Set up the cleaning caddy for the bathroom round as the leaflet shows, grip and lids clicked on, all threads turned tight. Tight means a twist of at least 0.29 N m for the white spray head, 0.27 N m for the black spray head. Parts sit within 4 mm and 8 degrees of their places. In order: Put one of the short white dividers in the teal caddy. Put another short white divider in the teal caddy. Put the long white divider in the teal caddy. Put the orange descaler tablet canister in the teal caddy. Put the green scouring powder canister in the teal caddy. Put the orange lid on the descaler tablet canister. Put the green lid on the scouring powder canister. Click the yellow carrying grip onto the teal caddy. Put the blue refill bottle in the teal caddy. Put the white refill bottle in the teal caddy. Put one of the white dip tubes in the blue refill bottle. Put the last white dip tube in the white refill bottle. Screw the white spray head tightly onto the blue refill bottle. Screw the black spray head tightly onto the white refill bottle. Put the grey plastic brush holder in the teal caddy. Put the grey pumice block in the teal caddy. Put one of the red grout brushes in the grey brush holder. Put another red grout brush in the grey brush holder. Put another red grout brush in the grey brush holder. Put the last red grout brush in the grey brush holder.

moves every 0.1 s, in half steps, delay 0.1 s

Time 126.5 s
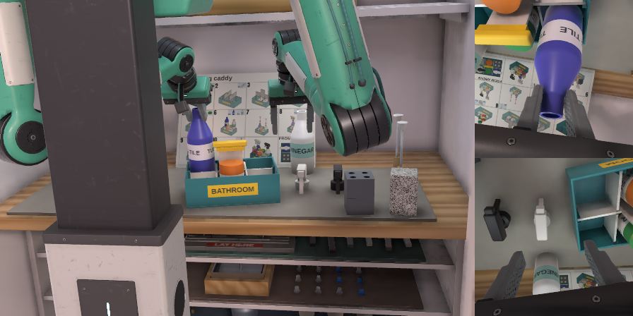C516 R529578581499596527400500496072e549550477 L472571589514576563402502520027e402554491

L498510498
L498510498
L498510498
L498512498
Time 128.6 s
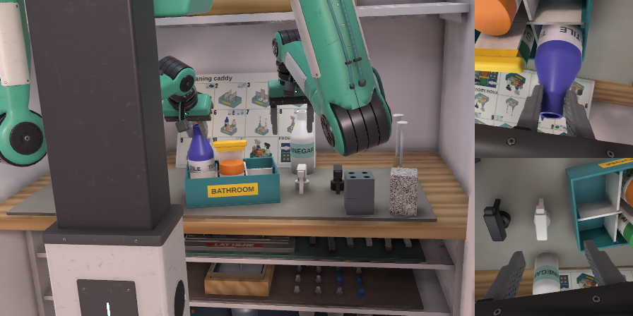C516 R529578581499596527400500496072e549551477 L472581589514576563402502520027e400554489

hold
hold
R505488521504500499480 L498498498500500500513
R513478547508500501500 L497496496
R521470570512498500500 L493476481
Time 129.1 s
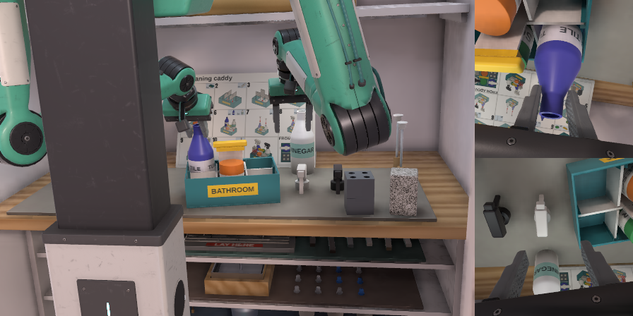C516 R531576586498595530400500496052e549550481 L471580588514576563402502520040e400554489

R525466583514498500500 L482458464
R528458591516498500500 L447460456496500501500
R528456593518498501500 L409476463492500501500
R525460585516498502500 L383490488488500502500
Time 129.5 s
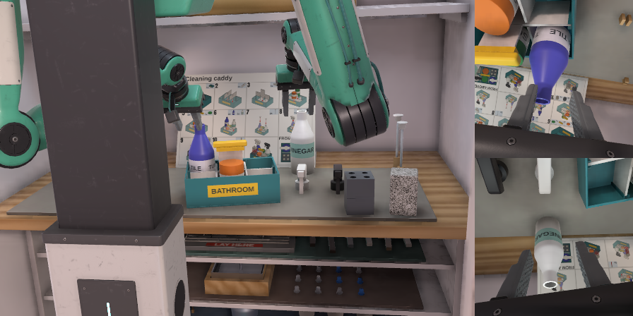C516 R537569604497592540400500494052e552549494 L462573581514578561402502520040e393553482

R521466574514498500500 L375498515486500504500e414494519
R517474558512500498500 L384506546484500504500
R513482543508500499500 L395510569484500504500
R508488523506500501500 L405522579486500504500
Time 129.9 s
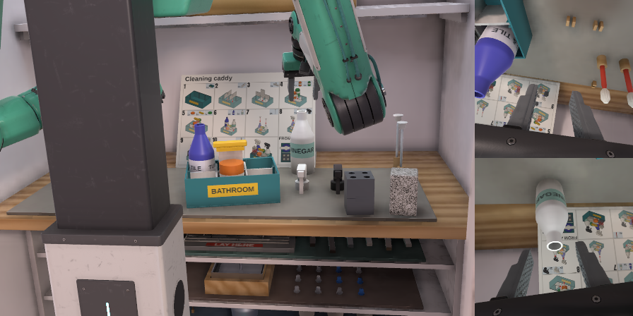C516 R540563618497588547400500494052e553547504 L438574589512584552402502521040e377552490

L412536576487500506500
L425546568488500504500
L438548558488500504500
L450544546490500503500
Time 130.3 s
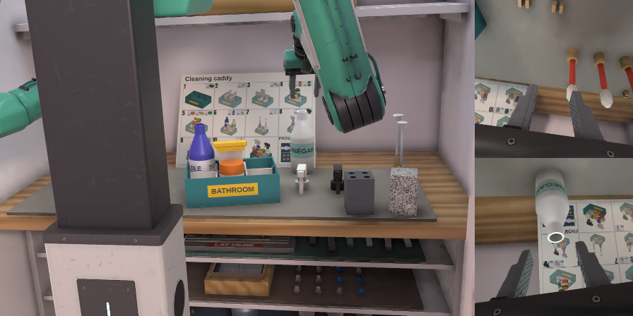C516 R541562619497587548400500494052e553547504 L422583603510589544402501521040e370550501

L465532534
L482516517498500500500
L492504503
hold
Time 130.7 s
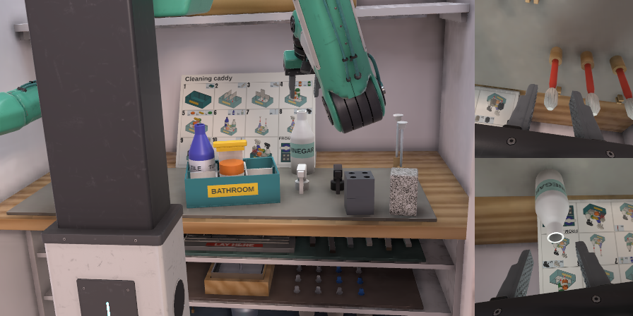C516 R541563619497588548400500494052e553547504 L417588608509590542402500521040e368550505

hold
hold
hold
R498498500 L502500500
hold
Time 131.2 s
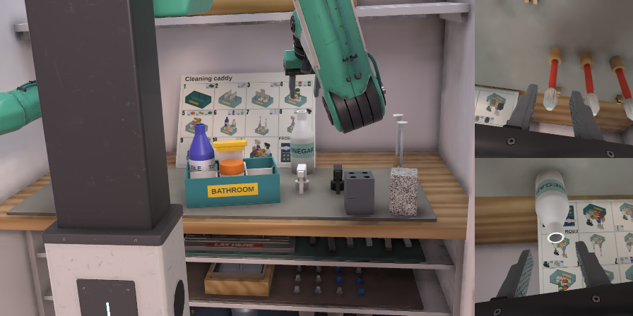C516 R540563619497587548400500494052e553547504 L417588608509590542402500521040e368550505

R498498498
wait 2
R498524512
R496552525
R497564533
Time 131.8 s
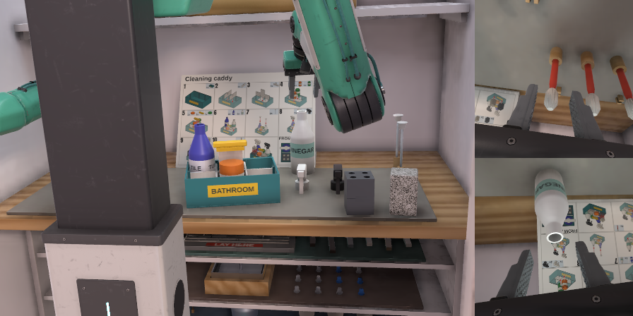C516 R540566621497588548400500494052e552547505 L417588608509590542402500521040e368550505

R499560531
R498546525
R498532516
R499516506
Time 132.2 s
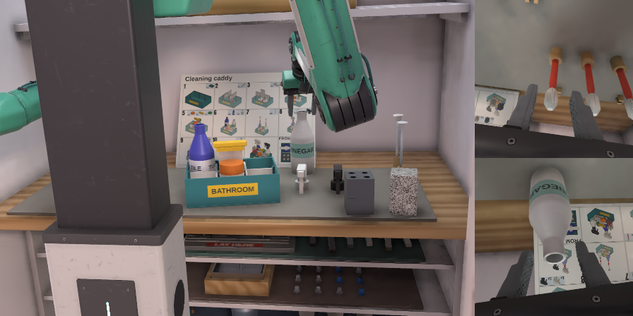C516 R539578627497588548400500494052e549547508 L417588609509590542402500521040e368550505

hold
hold
hold
R500498498500500500460 L500498498
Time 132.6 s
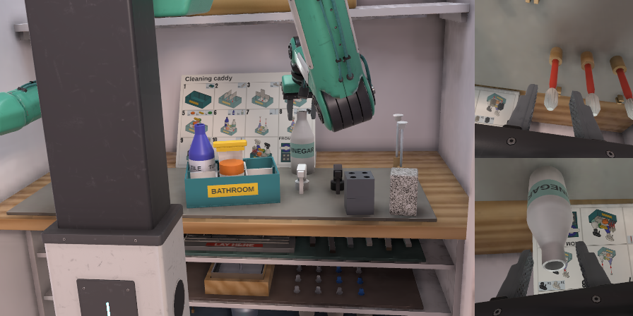C516 R539579628497587548400500494052e549547508 L417588608509590542402500521040e368550505

R500498500500500500460
R500498500500500500460
R500498498500500500471
R499492496
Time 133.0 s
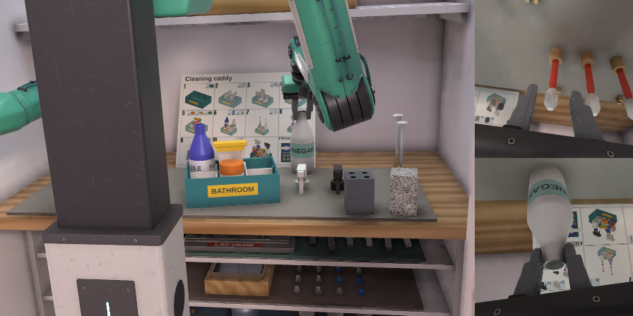C516 R539579628497588548400500494026e549547508 L417588608509590542402500521040e368550505

R495468493
R490442489
R478420477
R466414461
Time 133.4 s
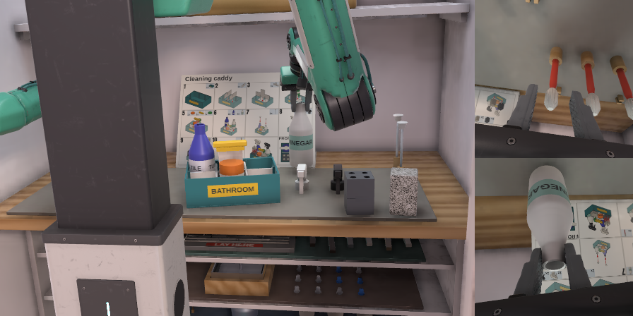C516 R537569626497588548400500494026e550547508 L417588608509590542402500521040e368550505

R449422445
R440440436
R430464428
R425488422
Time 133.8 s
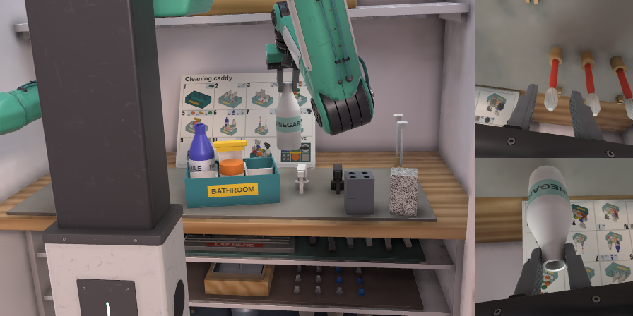C516 R526557613497588548400500494026e547549503 L417588608509590542402500521040e368550505

R428498424
R433500429e464514449
R445504442e467510456
R461510457
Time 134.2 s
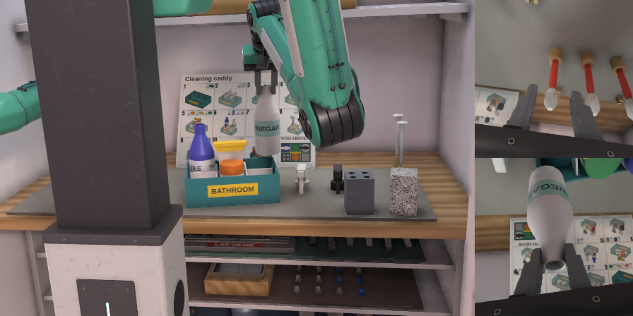C516 R512557599497588548400500494026e540552492 L417588608509590542402500521040e368550505

R479508479
hold
hold
R502498498
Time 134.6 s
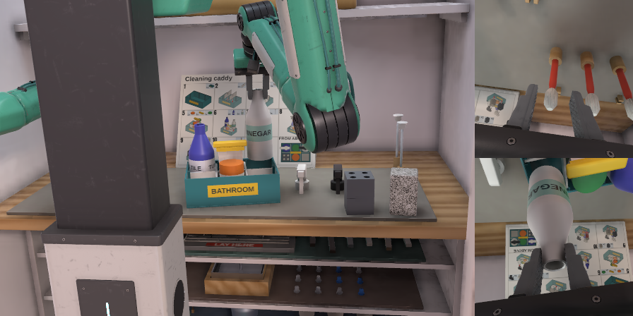C516 R509558596497588548400500494026e538553490 L417588608509590542402500521040e368550505

hold
hold
R501498496
R501498496
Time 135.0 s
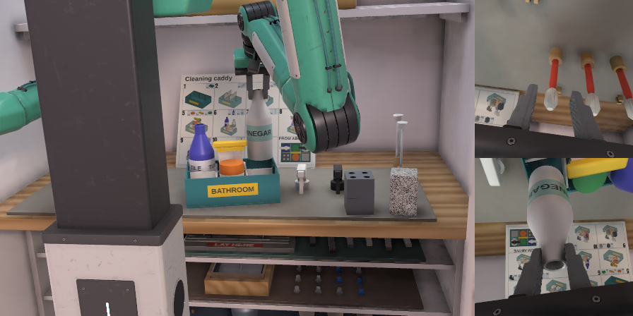C516 R509558596497588548400500494026e539553490 L417588608509590542402500521040e368550505

hold
hold
R497500496502500500500
R495504495
R495506495504500499500
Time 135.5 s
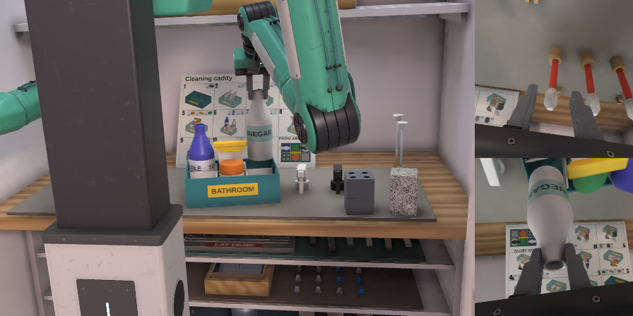C516 R509559595497587549400500494026e539553489 L417588608509590542402500521040e368550505

R495506497
R497506496
R500508498
R502510498
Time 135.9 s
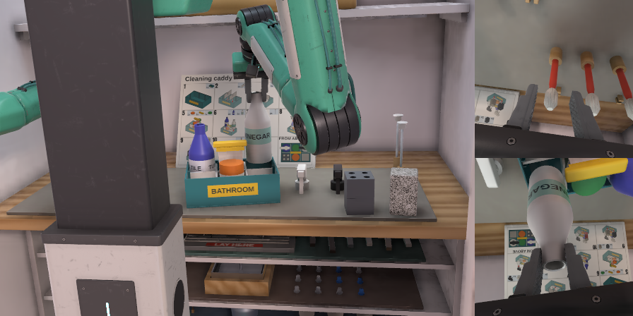C516 R508561595497587550400500494026e538553487 L417588608509590542402500521040e368550505

R502510498
R502510498
R500510498
R500510498
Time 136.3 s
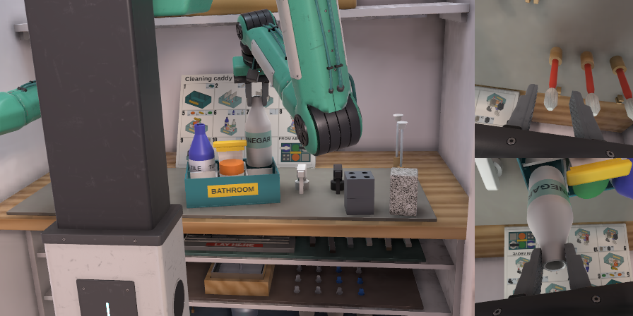C516 R509563595497587550400500494026e539553486 L417588608509590542402500521040e368550505

R500508498
hold
hold
hold
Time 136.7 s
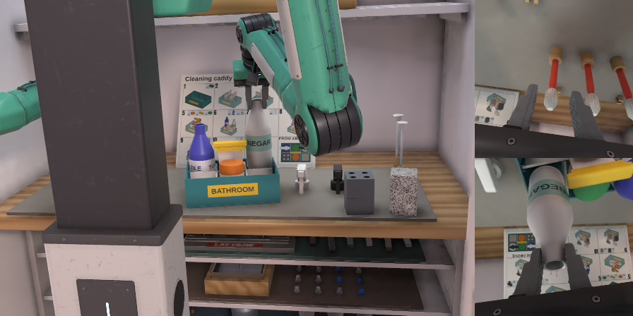C516 R509564595497587550400500494026e539553485 L417588608509590542402500521040e368550505

R500522498
R500546498
R499558496
R501550496
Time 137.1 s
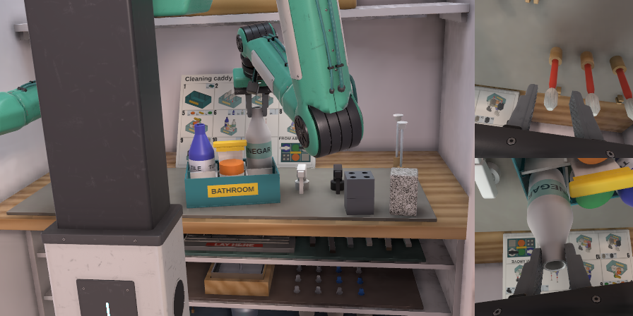C516 R508572595497587550400500494026e539553482 L417588608509590542402500521040e368550505

R502540498
R500528498
R500514498
hold
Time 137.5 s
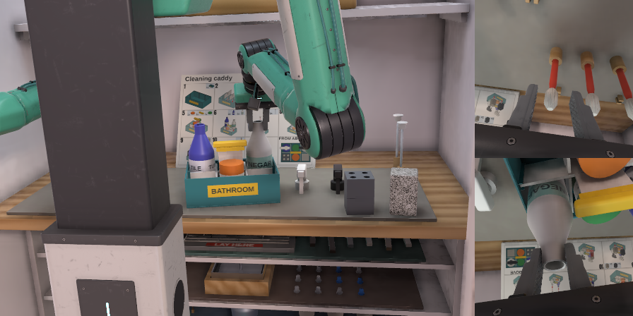C516 R509578595497587550400500494026e539553480 L417588608509590542402500521040e368550505

hold
R500500498498500500522
R499494496
R502472486
